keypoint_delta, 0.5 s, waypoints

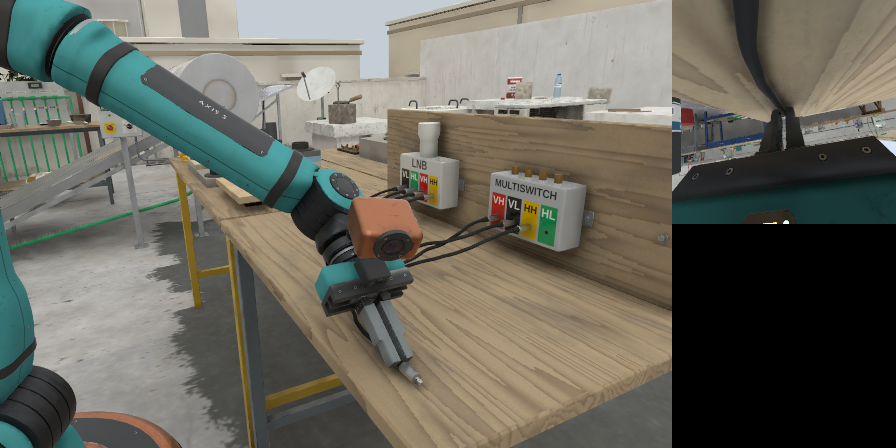R 61 301 455, 35 62 -70, 90 0 44, 7. Camera 317, -1 30 96, 100 3 0

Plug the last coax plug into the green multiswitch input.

R504444506519504511506504508
